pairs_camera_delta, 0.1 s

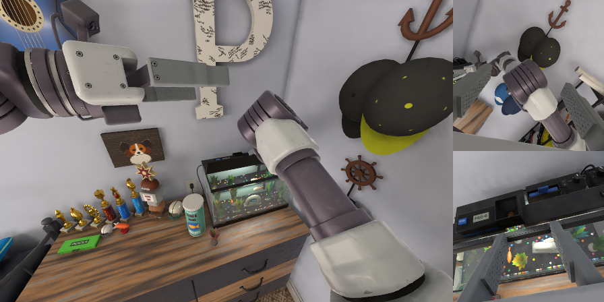R 152 6 780, -24 22 95, 95 -15 27, 60. L -40 -100 237, 83 -20 51, 54 13 -83, 104. Camera 829, 0 -87 -49

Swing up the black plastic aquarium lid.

R: position x=-9 y=-27 z=+23 rotation rx=+1.9 ry=+0.2 rz=+0.7 grip=-9 | L: position x=+0 y=+0 z=+2
